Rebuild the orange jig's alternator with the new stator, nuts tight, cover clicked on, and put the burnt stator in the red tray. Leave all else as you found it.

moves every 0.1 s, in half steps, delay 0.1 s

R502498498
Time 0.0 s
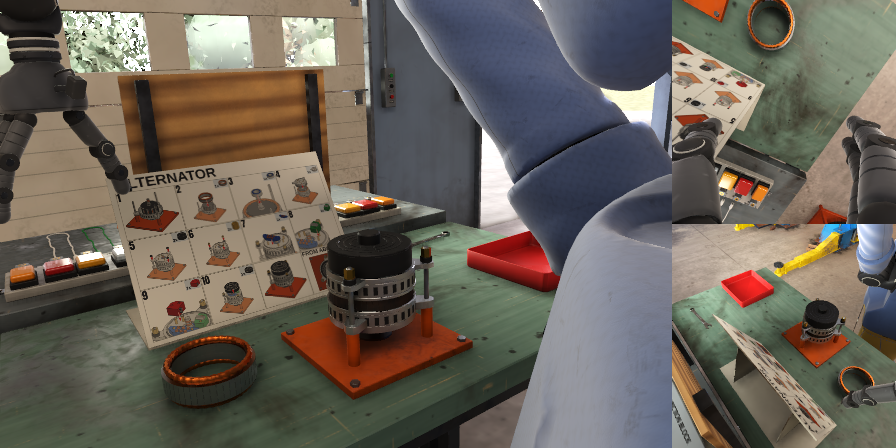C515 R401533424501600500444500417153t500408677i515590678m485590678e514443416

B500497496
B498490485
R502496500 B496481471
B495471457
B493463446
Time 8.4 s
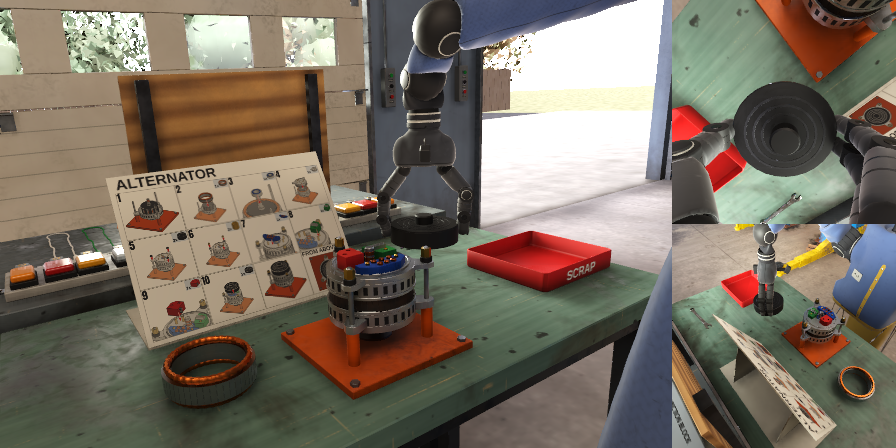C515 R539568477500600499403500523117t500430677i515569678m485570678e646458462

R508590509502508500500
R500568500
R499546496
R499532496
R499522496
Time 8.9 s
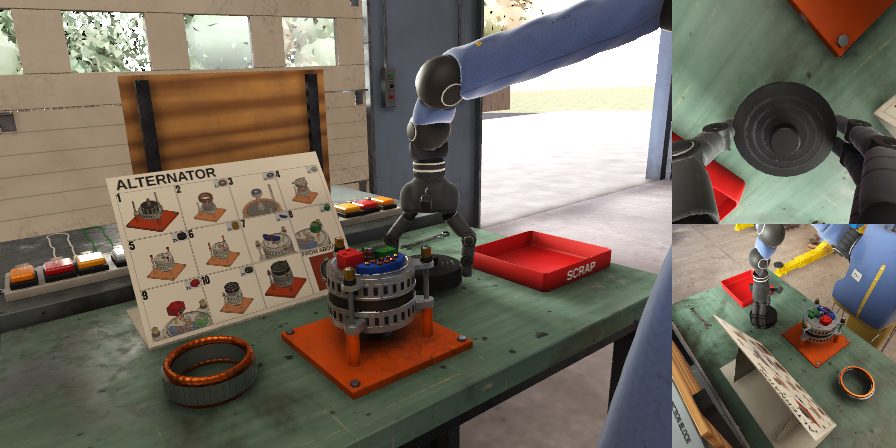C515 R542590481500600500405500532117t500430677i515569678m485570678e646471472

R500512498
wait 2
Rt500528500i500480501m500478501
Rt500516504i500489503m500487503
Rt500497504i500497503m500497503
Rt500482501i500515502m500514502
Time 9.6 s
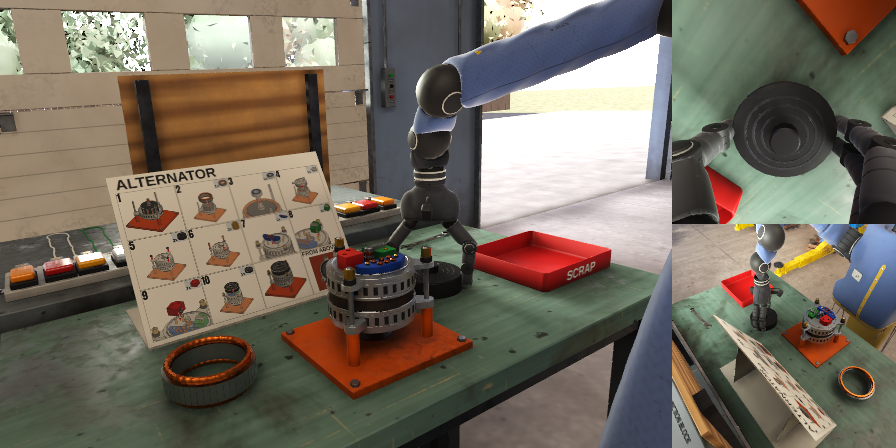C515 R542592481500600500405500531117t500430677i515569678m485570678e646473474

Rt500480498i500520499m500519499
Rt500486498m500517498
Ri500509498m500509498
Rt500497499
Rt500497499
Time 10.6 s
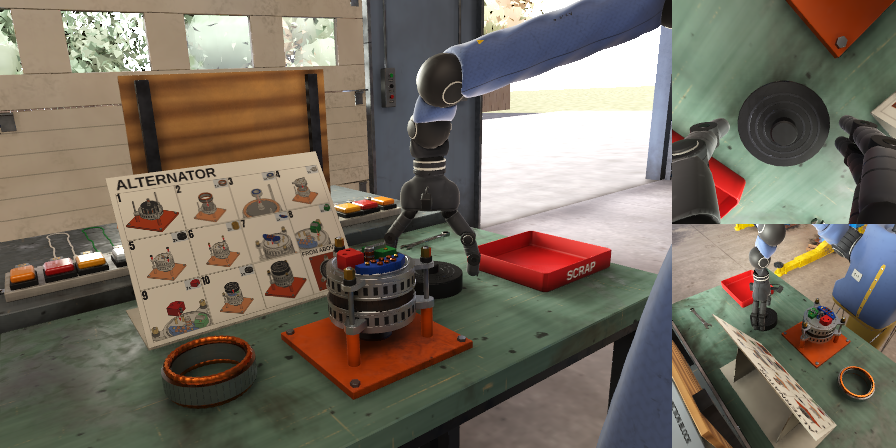C515 R542586481500600500405500531138t500419677i515579679m485579678e647468471

R503452530500508500500t500507500i500489500m500488500
R505476554500512498500t500506500i500489500m500488500
R509500574500514498500t500506500i500489500m500488500
R510516592500518500500t500507500i500489500m500488500e491524518
R513522609502524500500t500508500i500489500m500488500e488528522
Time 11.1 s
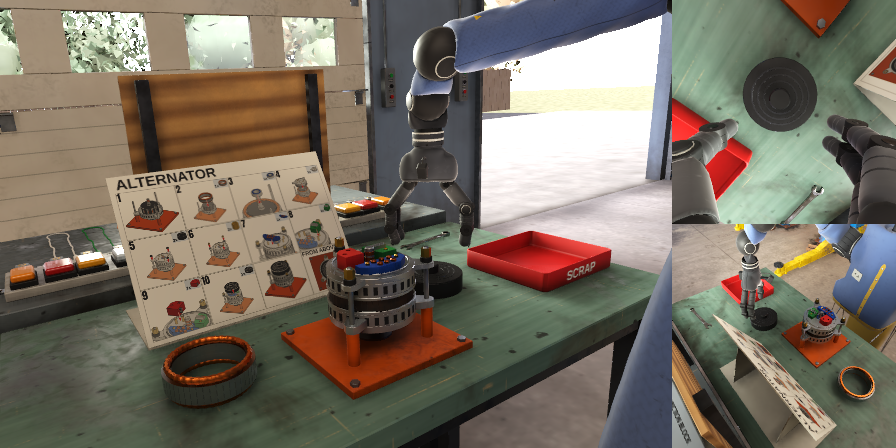C515 R543576492500600499408501539111t500430677i515563678m485562678e648466469

R514522617502526500500t500509500i500489500m500488500e482532525
R514522617502526500500t500509500i500489498m500488494e478534526
R514524615504524499500t500509500i500488493m500488489e474536527
R514522619504524499500t500509499i500488487m500487483e468536526
R514522619504526499500t500509499i500487484m500489487e462538527
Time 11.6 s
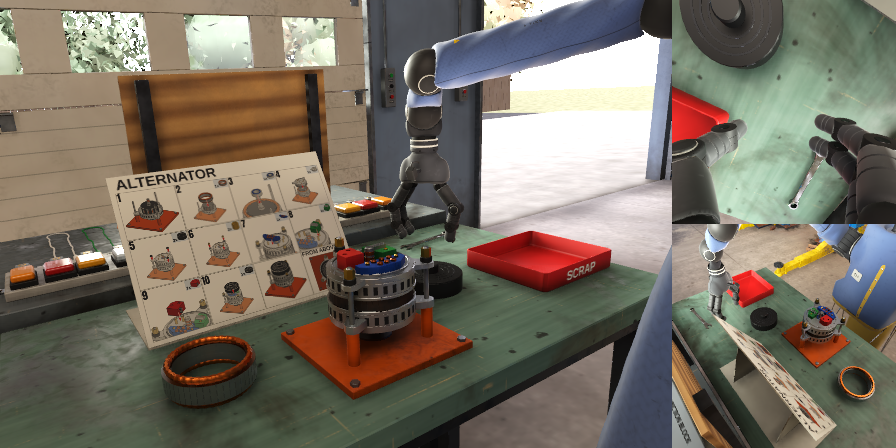C515 R547583524500600499419501559079t500442677i515546676m485542673e643474475

R512522618504526499500t500511494i500489489m500490493e456540526
R512520604504522499500t500512488i500490494m500490498e457540524
R509514576504516499500t500513485i500491499m500495500e465532518
R506508546504510499500t500512488m500495500
R501500518t500509493i500495500m500497500
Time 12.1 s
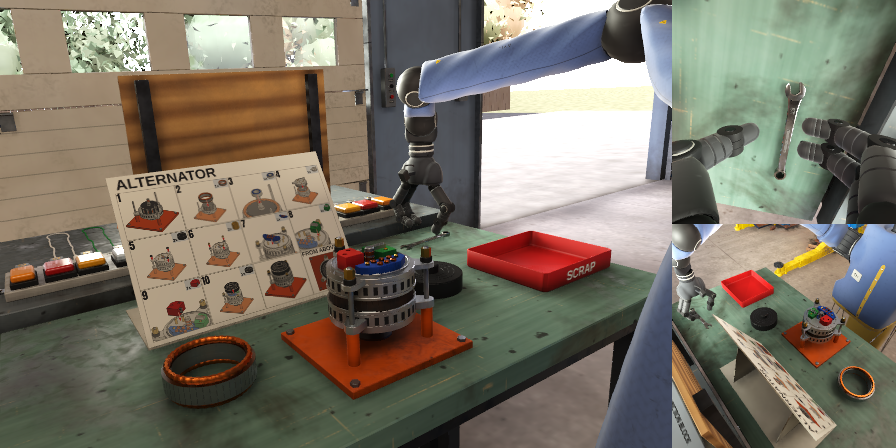C515 R550589552500600499433501574044t500460666i515528660m485526660e632482480

R498498502t500507497
Rt500505499
Rt500505500
Ri500499499
R502504498500504502500
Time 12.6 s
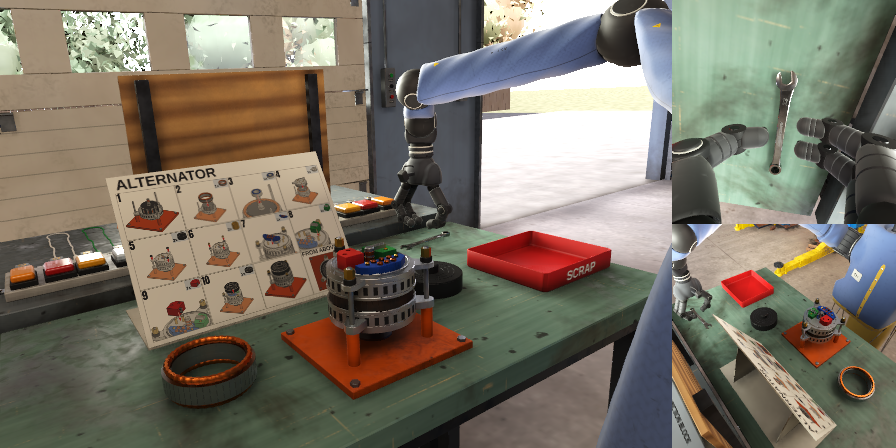C515 R550589555501600500434500575030t500471658i515523661m485523660e631483481

R508522499500510502500i500498499m500498499
R512536500500512500500t500504499i500496499m500496499
R508538501500508500500t500501500i500499500m500499500
R502530500500504500500t500501500i500501500m500501500
R500520498i500502501m500502501
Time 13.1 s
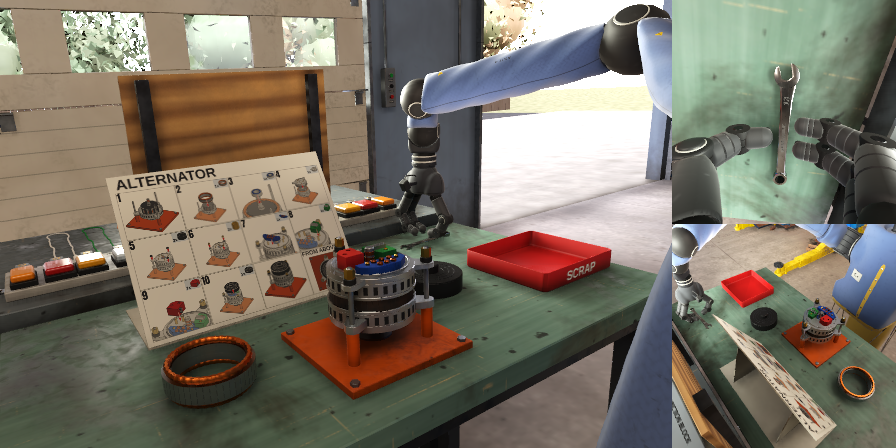C515 R552596555500600500439500579023t500476658i515521659m485521659e634488483

R500512498
hold
Ri500501500
Rm500501500
hold
Rt500505500i500495500m500495500
R499498496
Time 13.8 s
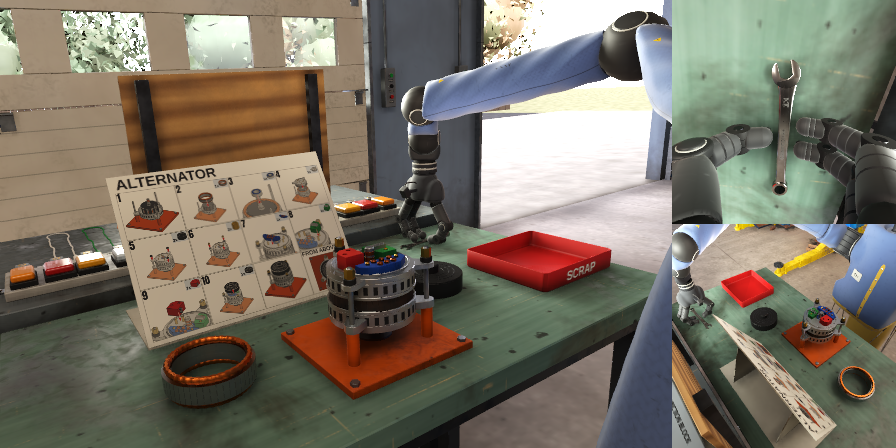C515 R552600556500600500440500580025t500476658i515523660m485523660e635490484

hold
Rt500503500i500495500m500495500
Ri500495500m500495500
Rt500503500i500495500m500495500
Rt500503500i500495500m500495500
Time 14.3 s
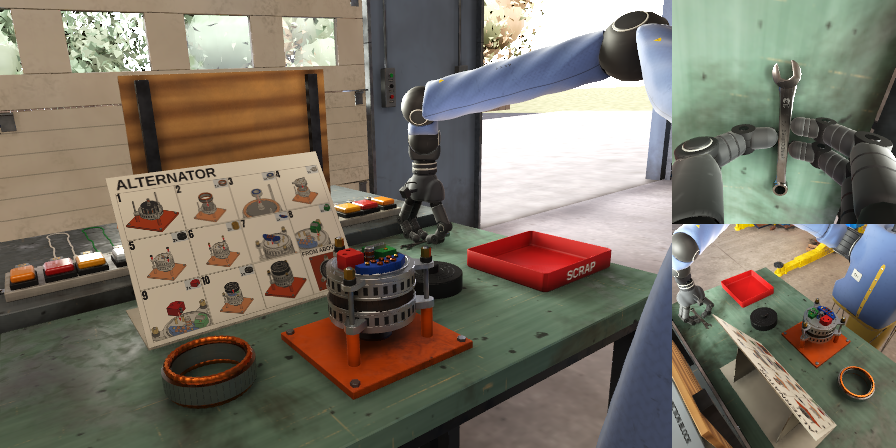C515 R552600555500600500440500580012t500481658i515516660m485516660e635490484

Rt500504500i500495500m500495500
Rt500499500i500499500m500500499
Rt500501499i500499499m500499499
R500494498t500502498e494500499
R500482498t500504498i500497498m500498499e493494497
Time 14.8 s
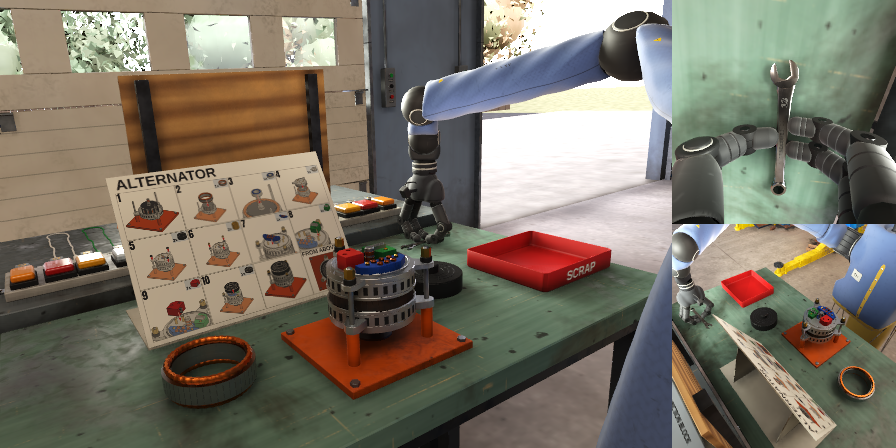C515 R552600556500600500440500580008t500482658i515513660m485513660e635490484

R499468496t500503499i500497499m500497499e495490495
R499456494500498500500e494486491
R501454484500488500500e498480488
R502464465502472500500e510474486
R503474445502456498500e521470482
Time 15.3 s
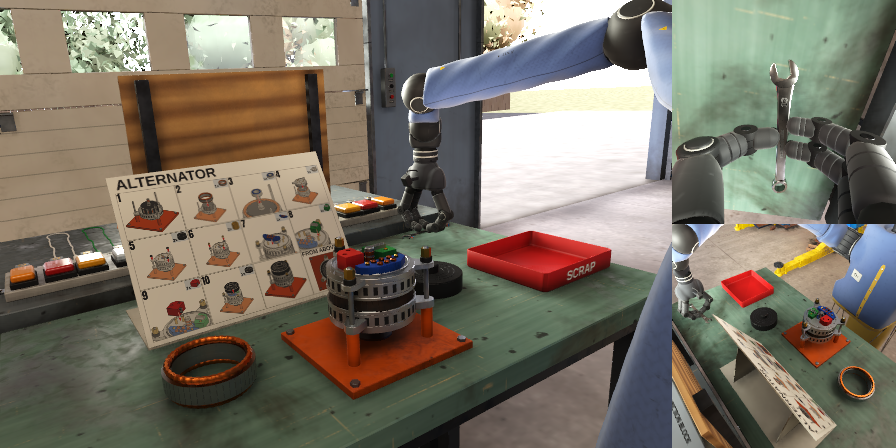C515 R553592554500600500437500578007t500483658i515512660m485512660e635485482

R506480426504440497500e531464479
R507482412504428497500e540460473
R509480399504416497500e555476480
R510480393502412498500e560486484
R511480388502412500500e561478477
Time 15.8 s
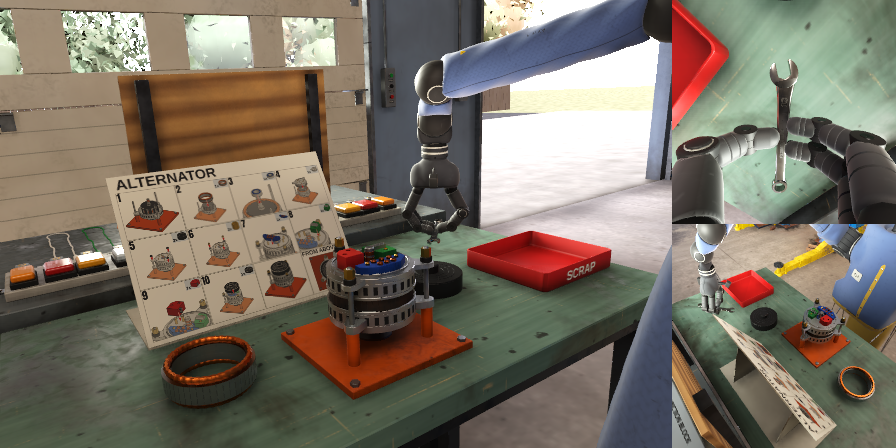C515 R555587531500600504402499521007t500483658i515512660m485512660e646475475

R514480380502412500500e560468470
R515478374502412500500e563480475
R517482375502418500500e569506488
R517486384502430502500
R516488390500438502500
